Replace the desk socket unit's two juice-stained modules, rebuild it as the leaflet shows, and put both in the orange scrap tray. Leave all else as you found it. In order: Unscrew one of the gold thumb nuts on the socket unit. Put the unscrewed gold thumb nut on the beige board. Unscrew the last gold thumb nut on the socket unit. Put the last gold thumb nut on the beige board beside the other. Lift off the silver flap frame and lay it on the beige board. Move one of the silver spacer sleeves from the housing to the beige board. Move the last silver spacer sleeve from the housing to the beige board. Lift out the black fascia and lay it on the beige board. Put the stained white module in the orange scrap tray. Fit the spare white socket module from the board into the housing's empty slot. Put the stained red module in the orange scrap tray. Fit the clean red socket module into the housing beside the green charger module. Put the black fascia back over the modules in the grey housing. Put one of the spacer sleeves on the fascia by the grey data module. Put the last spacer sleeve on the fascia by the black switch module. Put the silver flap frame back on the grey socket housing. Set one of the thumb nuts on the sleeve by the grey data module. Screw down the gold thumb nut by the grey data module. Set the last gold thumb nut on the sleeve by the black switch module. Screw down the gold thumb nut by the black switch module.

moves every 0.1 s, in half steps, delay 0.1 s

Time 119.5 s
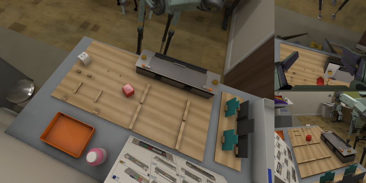C565 R503607408500600500599500488120e587579401

hold
R500494500
R500482500e500484500
R500472500e500470500
R500474500e502470500
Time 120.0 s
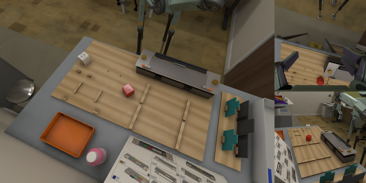C565 R503604408500600500599500488120e587578401

R500486500e502484500
hold
hold
hold
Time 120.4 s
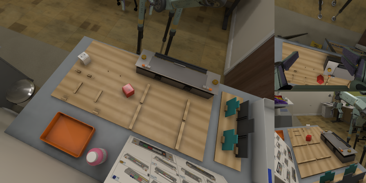C565 R503602408500600500599500488120e587574401

B505502498
B517506493
B531510488
B544515483
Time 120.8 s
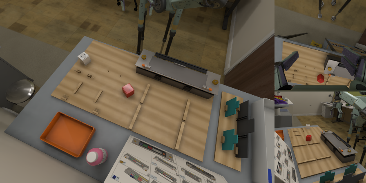C565 R503601405500600500599500487120e586574398

B553518480
B558519477
B560519476
B558519477
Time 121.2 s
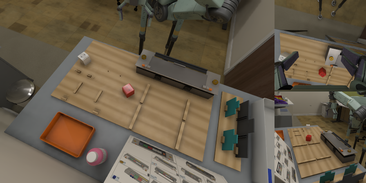C565 R500601384500600500598500481120e584574375

B551517480
B541514484
B529510488
B515505494
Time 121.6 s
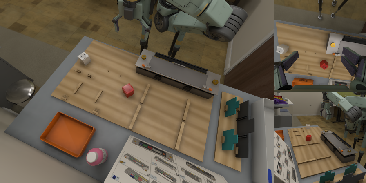C565 R496602365500600500597500476120e579574347

hold
hold
hold
hold
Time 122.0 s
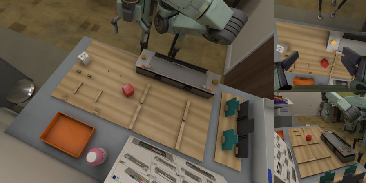C565 R496601365500600500597500475120e578574346

hold
hold
R502500499500498500460
R513500495500492500460
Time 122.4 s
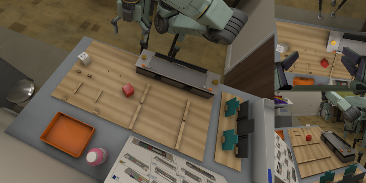C565 R496602365500600500597500475120e578574346

R530500489500482500460
R556500479500464500460
R578502468500448500460
R593506463500438500460e597514557
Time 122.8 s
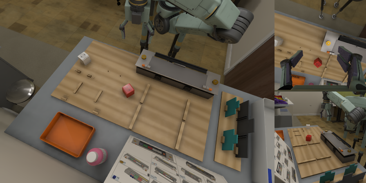C565 R505602361500600500600500494097e585575349

R601512462500434500460e600516571
R603514461500432500460
R601516462499432498462
R600516460501434497500
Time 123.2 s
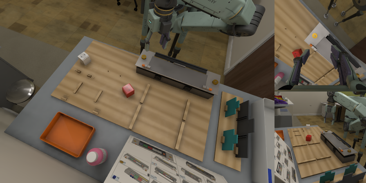C565 R525604353499600500591501541060e606579363

R601516462501434497500e565518580
R600516460499434498500e555514582
R600516460499434498500e544508582
R602516459499432498500e536500585
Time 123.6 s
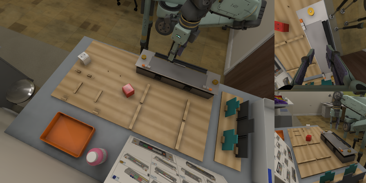C565 R547608345500600500561500579036e619584379

R599516462499434498500e527496577
R601516462499432498500e522498569
R602516459499432498500e515500556
R602516459499432498500e510498548
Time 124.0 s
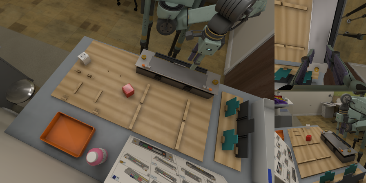C565 R568611337500600501516500599036e626584395

R600516460499434498500
R600518460499432498500
R594522460497436499500
R574526470497448499500
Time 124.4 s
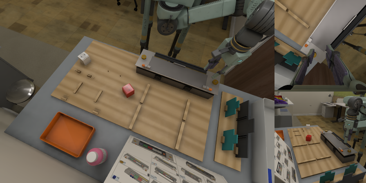C565 R591616328499600501463499593036e628585404

R552528478499460498500
R524524489499478498500
R507518495
R499512498
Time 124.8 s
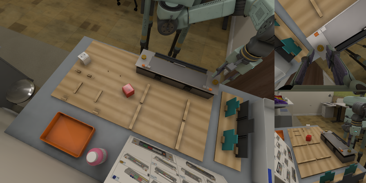C565 R598620325500600500446499584036e628586406

hold
hold
hold
hold
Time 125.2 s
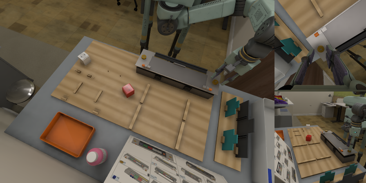C565 R598621325500600500446500584036e629586406

R500506500
R501514502
R501526502
R499532503
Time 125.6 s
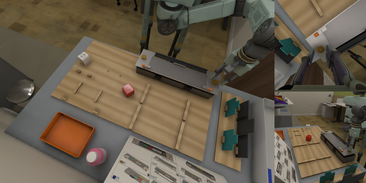C565 R598623325500600500446500584036e629587406

R498528501
R500520500
R500510500
R500504500
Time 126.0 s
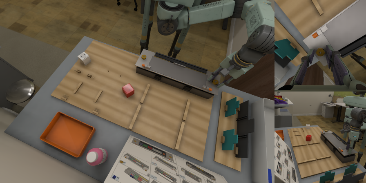C565 R598628325500600500446500584036e630590407

hold
R500500500500500500482
hold
hold
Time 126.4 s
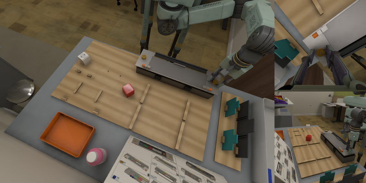C565 R598629325500600500446500584032e630590407

hold
hold
hold
R500500500500500500493
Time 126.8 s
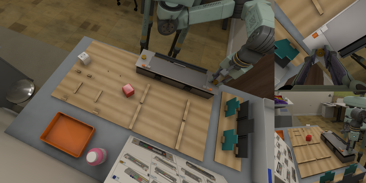C565 R598629325500600500446500584023e630590407

R500500500500500500504
hold
hold
hold
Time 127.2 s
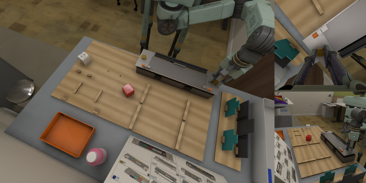C565 R598629325500600500446500584023e630590407

hold
R500498500500458500500
R500498500500416500500e492478507
R500498500500396500500e493482505
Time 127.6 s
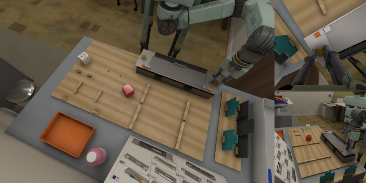C565 R598629325500600500431500572023e630589407

R500498500500394500500e498496501
R500498500500394500500e498496501
R499498498500394500500e499500498
R499498498500392500500e500498500
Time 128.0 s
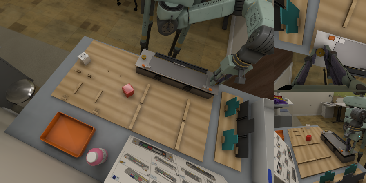C565 R598629325500600500400500504023e629587408

R499498498500392500500e501500497
R499498498500394500500e498496501
R499498498500394500500e500500500
R499498498500392500500e498496501
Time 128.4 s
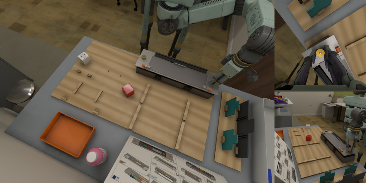C565 R598629325500600501426500433023e629586408

R499498498500392500500e503508497
R499498498499394498500e500500500
R499498498499392498500e501504497
R499498498500392500500e499494503
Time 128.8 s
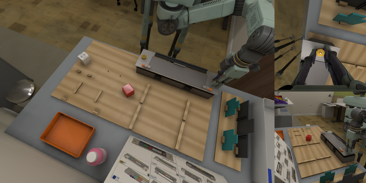C565 R598629325500600500494500400023e629587408

R499498498500396500500e497490503
R499498498500394500500e497490503
R501498497500400500510e498498501
R501498497498434501509
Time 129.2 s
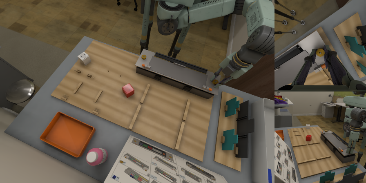C565 R598629325500600500565501424023e629586408

hold
R500500500500496500500
hold
hold
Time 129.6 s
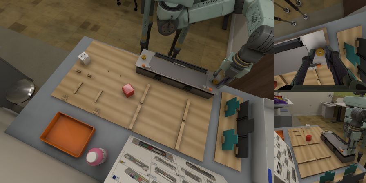C565 R598628325499600500578500438032e628585409

R501500502500546500500
R501500502500592500500e515542484
R500502500500614500500
R499502498500616500500e507520489
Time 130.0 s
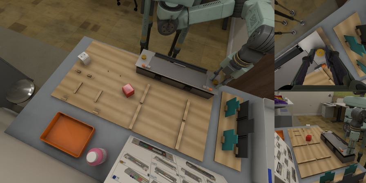C565 R598628325499600500546500411032e630589407

R500500500499614498500e500502496
R500498500499616498500e498494501
R500500500500616500500e496490501
R500500500500616500500e498496501
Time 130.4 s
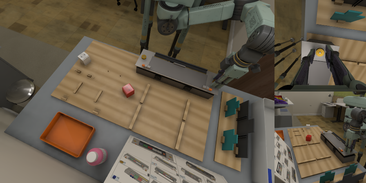C565 R598628325500600500464500407032e631592406

R500500500500614500500e500500500
R500500500500616500500e501504497
R500500500500614500500e500500500
R500500500500616500500e500500500
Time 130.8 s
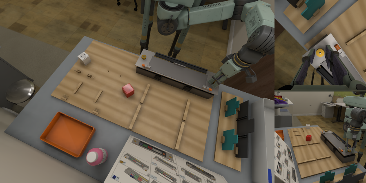C565 R598628325500600500407500463032e631591406

R500500500500614500500e497492503
R500500500500614500500e502504499
R500500500500614500500e501500502
R500500500500614500500e502506499
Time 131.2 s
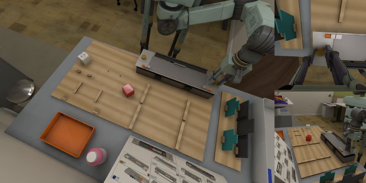C565 R598628325500600500415500553032e631591406

R500500500500614500500e499496503
R500500500500616500500e503508497
R500500500500614500500e501498502
R500502500500614500500e501500502
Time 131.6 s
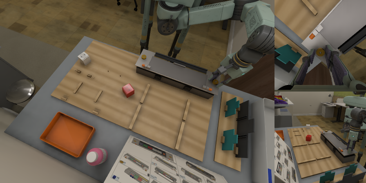C565 R598628325500600500472500596032e631592406

R500500500500612500500e497492503
R500500500500612500500e500502500
R500500500500614500500e500500500
R500500500500618500500e501506497
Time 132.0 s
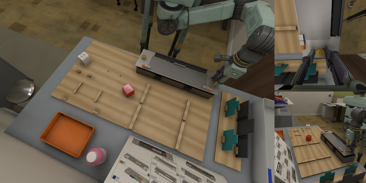C565 R598629325500600500560500580032e631592406

R500500500500614500500e500500500
R500500500500614500500
R500498500500614500500e502504499
R500500500500606500500e500502500
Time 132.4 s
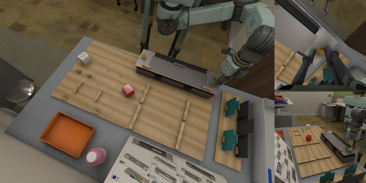C565 R598628325500600500598500519032e631593405

R500500500500566500500
R500500500500528500500
R500500500
R498500501500500500489
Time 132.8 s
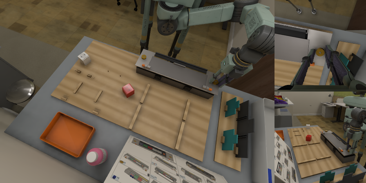C565 R598628325500600500598500478032e631594405

hold
hold
hold
hold
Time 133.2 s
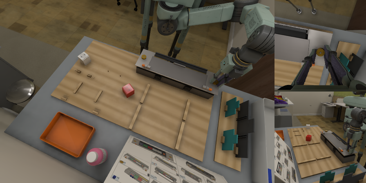C565 R598628325499600500598501478024e631594405

hold
R500500500500492500497
R500500500500454500500
R500500500500410500500
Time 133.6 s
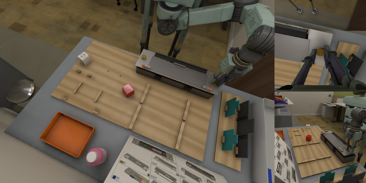C565 R598628325499600500599501484023e631594405

R500500500500390500500e486454518
R500500500500386500500e490468512
R500500500500384500500e494482507
R500500500500386500500e499500498
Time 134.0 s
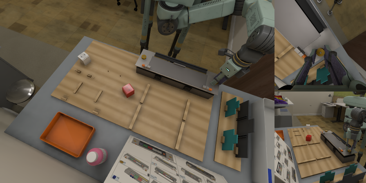C565 R598628325500600499581500559023e629587408

R500500500500386500500e499500498
R500500500500384500500e501504497
R500500500500384500500e498496501
R498500501500384500500e500500500
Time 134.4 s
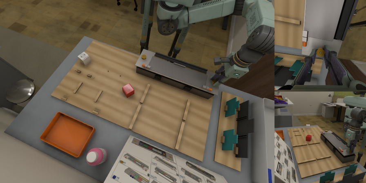C565 R598628325501600500511500599023e629586408

R498500501500386500500e501504497
R498500501501386502500e500500500
R498500501499386503500e500498500
R498500501500384500500e499496503
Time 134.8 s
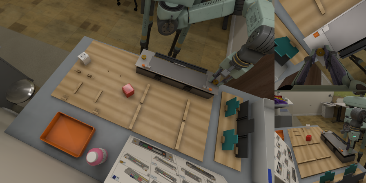C565 R598628325500600500433500574023e629586408

R498500501500386500500e501504497
R497500499500384500500e501504497
R497500499498386501500e502504499
R497500499498384501500e499496503
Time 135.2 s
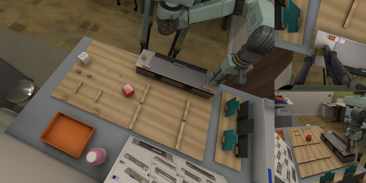C565 R598628325501600501400501501023e629586408

R497500499500384500500e500498500
R497500499500382500500e501504497
R499500498498384501500e500502500
R499500498498386501500e504510499
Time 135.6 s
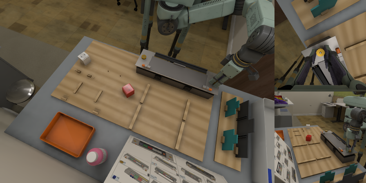C565 R598628325500600501433501426023e629586408

R499500498498386501500
R499500498500384500500e500500500
R499500498500384500500e500500500
R499500498498386501500e502504499
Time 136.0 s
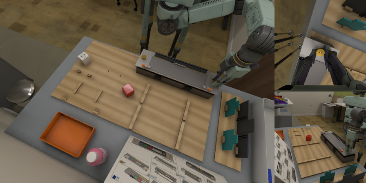C565 R598628325500600501519501402023e629586408

R499500498498384501500e500500500
R501500497500392500508e500500500
R501500497500430500500
Re502504499
